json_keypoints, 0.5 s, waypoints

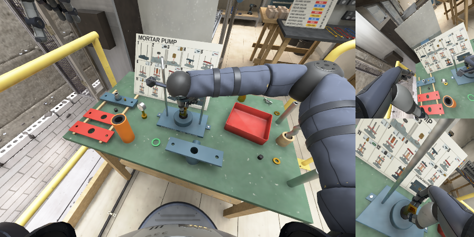R 528 -27 848, 0 0 -100, 94 -34 0, 17, tips 16 29 124, 23 61 126, 6 62 125, -10 43 56, -22 42 51. L 448 242 1176, 0 0 -100, -100 0 0, 96, tips 15 12 123, 21 -106 124, 4 -106 125, -13 -107 122, -28 -104 102. Base. Camera 127 0 1262, 64 0 -77, 0 -100 0
{"right": {"points": [528.1, -27.1, 968.5, 510.5, -20.4, 848.5, 545.5, -33.2, 848.4], "thumb": [15.7, 29.3, 124.2], "index": [23.2, 61.3, 125.6], "middle": [6.4, 61.7, 125.1], "ring": [-10.1, 42.8, 55.7], "little": [-21.9, 41.7, 50.7]}, "left": {"points": [447.7, 241.9, 1295.7, 389.6, 242.0, 1175.7, 505.6, 241.9, 1175.6], "thumb": [15.0, 12.0, 123.1], "index": [21.1, -105.7, 124.2], "middle": [4.0, -106.2, 125.3], "ring": [-12.6, -106.9, 121.5], "little": [-28.2, -104.4, 102.2]}, "base": [0.0, 0.0, 0.000]}

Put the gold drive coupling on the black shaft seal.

{"right": {"points": [528.2, -26.5, 966.2, 517.6, -22.4, 846.2, 538.6, -30.1, 846.2], "thumb": [16.6, 43.9, 120.2], "index": [21.8, 52.3, 122.7], "middle": [6.4, 55.8, 122.4], "ring": [-10.4, 42.2, 56.3], "little": [-21.5, 41.7, 50.6]}, "left": {"points": [447.2, 241.9, 1295.7, 389.1, 242.0, 1175.8, 505.1, 242.0, 1175.7], "index": [22.6, -105.7, 124.2], "ring": [-12.6, -83.9, 120.0], "little": [-27.2, -93.9, 106.2]}, "base": [0.2, 0.0, 0.000]}
